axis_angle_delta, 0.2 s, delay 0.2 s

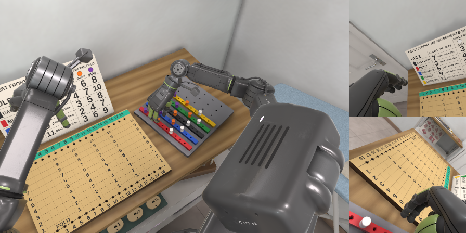R 447 -355 93, 1 0 -100, 27 96 0, 25, tips 15 27 124, 23 67 125, 6 67 126, -10 40 66, -21 39 60. L 555 3 430, 0 0 -100, -100 0 0, 96, tips 15 12 123, 21 -106 124, 4 -106 125, -13 -107 122, -28 -104 102. Base. Camera 107 201 988, 26 -53 -81, -85 -52 7

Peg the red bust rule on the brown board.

right position: -0.9 -0.4 -1.1; rotation: -0.09 0.06 0.99 4.2; gripper: 2.5; thumb: 0.0 0.0 0.0; index: 0.0 0.0 0.1; middle: 0.1 0.0 -0.1; little: 0.0 0.0 0.0
left position: 0.0 0.0 0.0
base: 0.0 0.0 0.0
